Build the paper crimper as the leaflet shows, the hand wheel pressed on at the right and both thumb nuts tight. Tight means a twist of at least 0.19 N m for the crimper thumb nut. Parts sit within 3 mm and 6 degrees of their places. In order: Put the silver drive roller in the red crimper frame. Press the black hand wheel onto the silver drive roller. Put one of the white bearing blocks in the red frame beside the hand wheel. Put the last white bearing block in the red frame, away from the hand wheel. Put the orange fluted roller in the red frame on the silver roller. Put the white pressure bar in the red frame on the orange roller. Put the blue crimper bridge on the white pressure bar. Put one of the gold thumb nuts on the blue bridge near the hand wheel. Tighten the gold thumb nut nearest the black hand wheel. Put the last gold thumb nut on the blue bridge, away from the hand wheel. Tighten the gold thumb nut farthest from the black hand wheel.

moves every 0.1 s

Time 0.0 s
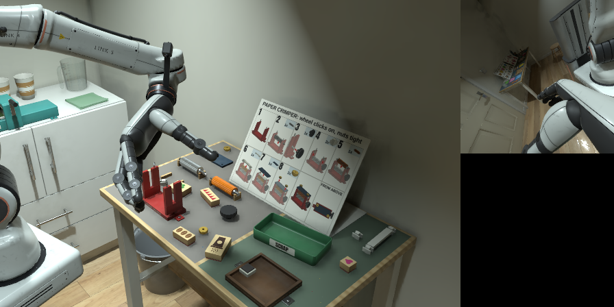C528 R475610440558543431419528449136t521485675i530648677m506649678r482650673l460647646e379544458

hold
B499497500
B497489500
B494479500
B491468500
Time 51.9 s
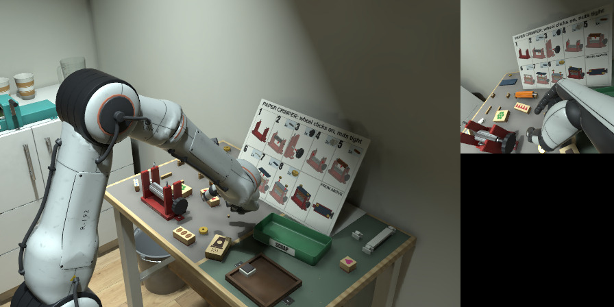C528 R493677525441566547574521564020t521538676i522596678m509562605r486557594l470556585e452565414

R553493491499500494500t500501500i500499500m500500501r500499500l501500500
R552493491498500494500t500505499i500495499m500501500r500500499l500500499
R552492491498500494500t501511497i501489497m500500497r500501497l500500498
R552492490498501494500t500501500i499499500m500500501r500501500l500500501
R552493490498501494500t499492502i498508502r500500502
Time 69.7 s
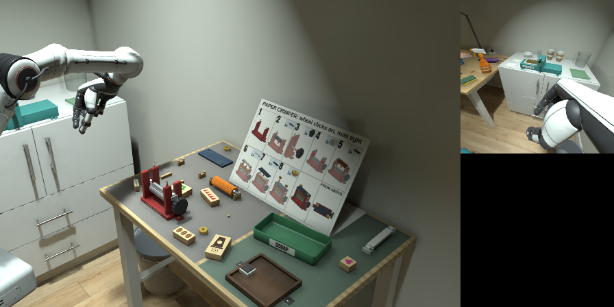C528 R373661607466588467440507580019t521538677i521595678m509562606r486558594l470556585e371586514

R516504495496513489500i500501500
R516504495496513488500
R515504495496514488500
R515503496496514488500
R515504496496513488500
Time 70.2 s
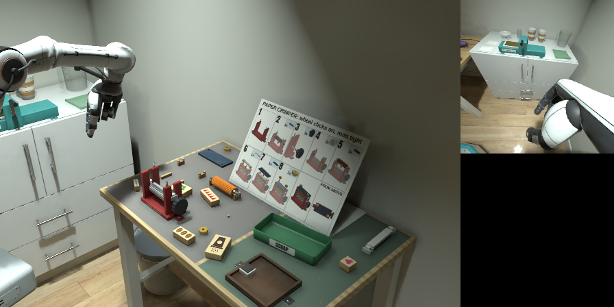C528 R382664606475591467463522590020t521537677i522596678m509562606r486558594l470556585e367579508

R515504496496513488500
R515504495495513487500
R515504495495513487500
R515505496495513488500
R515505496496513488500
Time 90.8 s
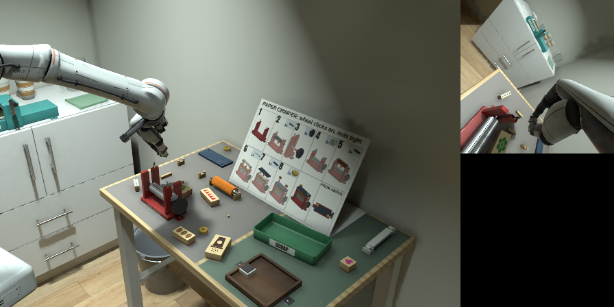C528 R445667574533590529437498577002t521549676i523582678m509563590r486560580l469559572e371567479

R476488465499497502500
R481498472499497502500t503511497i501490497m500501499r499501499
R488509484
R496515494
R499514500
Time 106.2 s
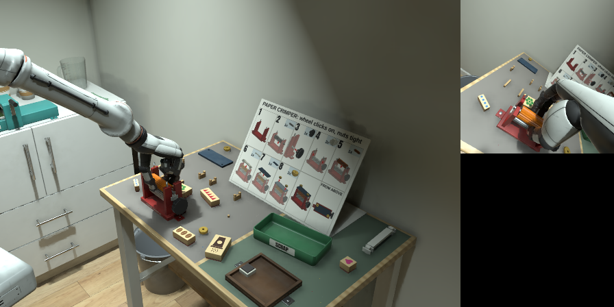C528 R448683552500600500574500567030t521540677i534591679m509591678r486561580l469560572e359562472

Rt500498500i500502500m500502500
Rt500493499i500507499m500507499r500499502l501498504
Rt500495500r500497509l500498504
Rm500504500r500499507l501497508
Ri500501500r500499504l500499505
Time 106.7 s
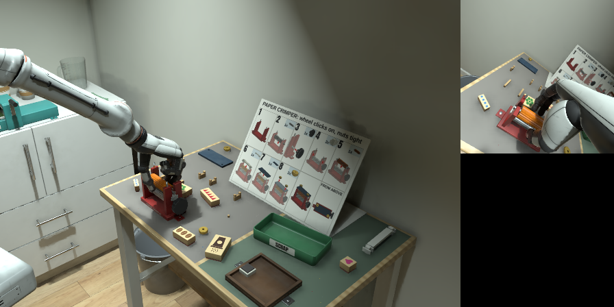C528 R448683552500600500574500567043t521534677i534599678m509599678r486559587l469557579e359562472

R500493499r500500503l500500504
R500481499l501500502
R500468500r500500503l501500502
R499460500r500500503l501500502
R499461499r500500503l500500502
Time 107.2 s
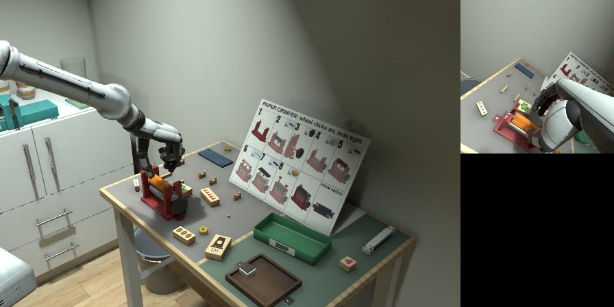C528 R448669552500600501574499567042t521534677i534598678m509598678r486558591l469557582e354560469

R499468499r500499502
R500480500r500499502l501499501
R500491500l501499501
hold
hold
hold
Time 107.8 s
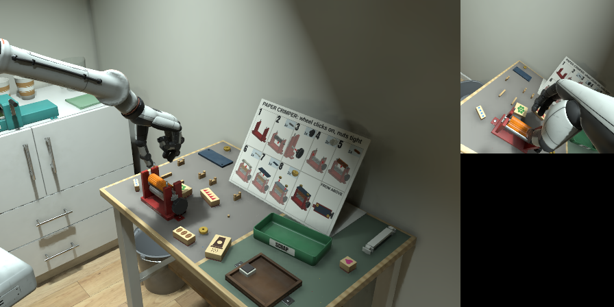C528 R448662552500600500574500567042t521534677i534598678m509598678r486557594l470556584e351560466

hold
B500497500
B500491500
B500485500
B500479500
B500473500
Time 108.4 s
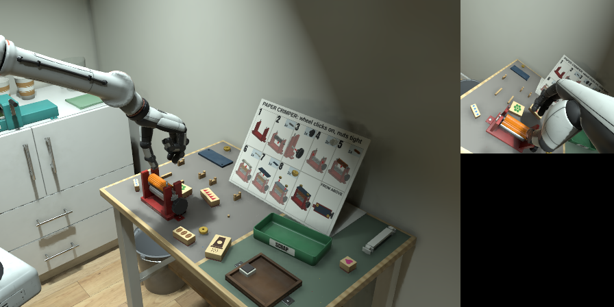C528 R453662549500600500574500567042t521534677i534598678m509598678r486557594l470556584e356560463

B500467500
B500461500
B500456500
B500451500
B500447500
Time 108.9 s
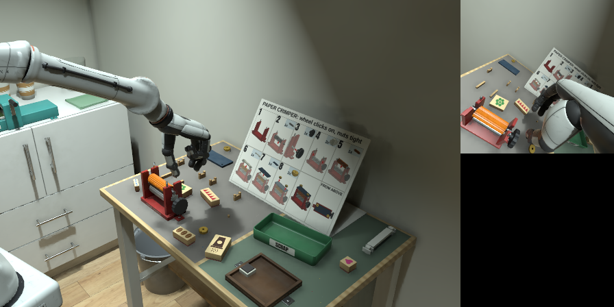C528 R469662538500600500574500567042t521534677i534598678m509598678r486557594l470556584e374560451

B500443499
B501439499
B501436500
B500433500
B500431500
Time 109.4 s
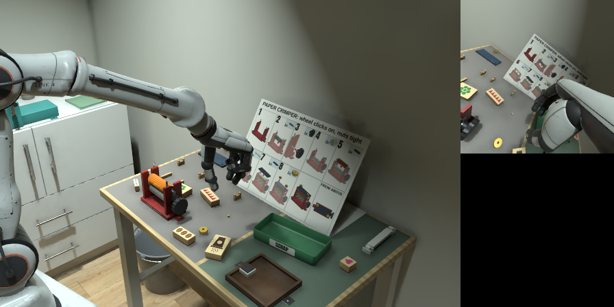C528 R500662518500600500574500567042t521534677i534598678m509598678r486557594l470556584e403560433

B500429500
B500427500
B500426499
B501427499
B501428500
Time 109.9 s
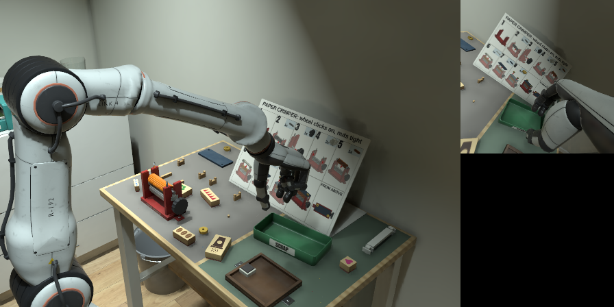C528 R530662499500600500574500567042t521534677i534598678m509598678r486557594l470556584e436560411

B500428500
B500429500
B500431500
B500434500
B500436500
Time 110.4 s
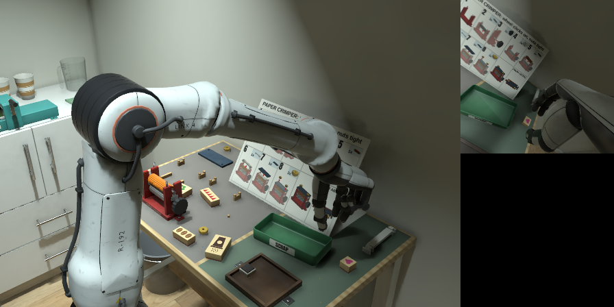C528 R565662476500600500574500567042t521534677i534598678m509598678r486557594l470556584e468560390

B500440499
B500444499
B500448500
B500452500
B500458500
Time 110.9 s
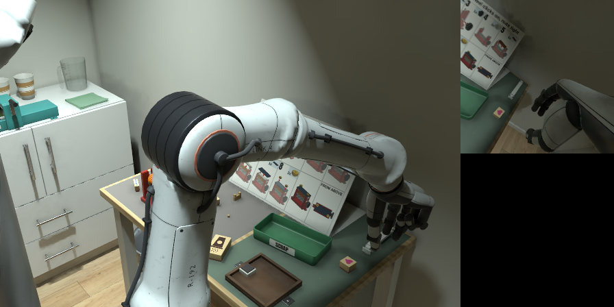C528 R590662459500600500575500567042t521534677i534598678m509598678r486557594l470556584e493560374

B501463500
B501468500
B500474500
B500480500
B500486500
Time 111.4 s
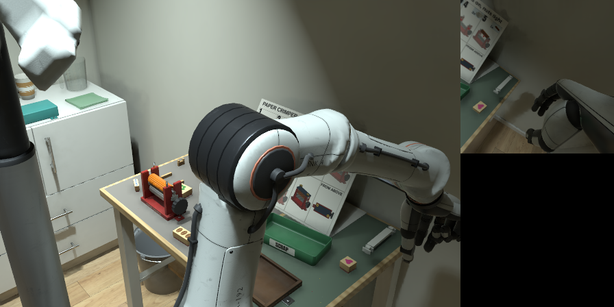C528 R604662450500600500575500567042t521534677i534598678m509598678r486557594l470556584e507560365

B500493500
hold
hold
hold
hold
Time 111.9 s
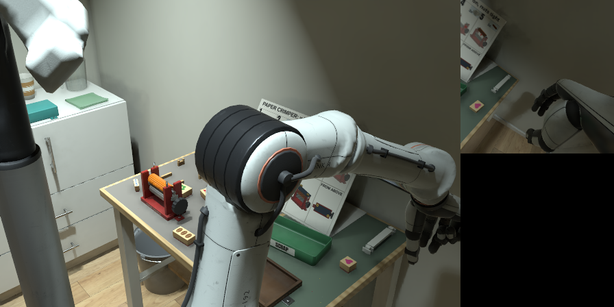C528 R605662449500600500575500567042t521534677i534598678m509598678r486557594l470556584e508560364

R500501505501495500500t500502500i500499500m500498500
R500504511501490500500t501504499m500498499
R500506517501486500500t501510498i499496499m500495498r500500497l500500498
R499507521502483500500t500502500i500501500m500499500r499500500l500500501
R500508523503482500500t500506499i500498500m500497500r500500498l500500499
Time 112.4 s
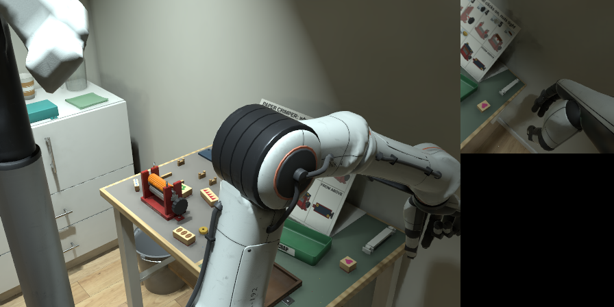C528 R605664456500600501560499580032t522541676i533596677m509594677r486557592l470556583e513561368

R500508522503482500500t499495501i500501501m500502501r500500502l500500501
R500508522503481500500t500496501i500499501r500500501
R500508523503481500500
R500508523504482501500
R500507523504482501500
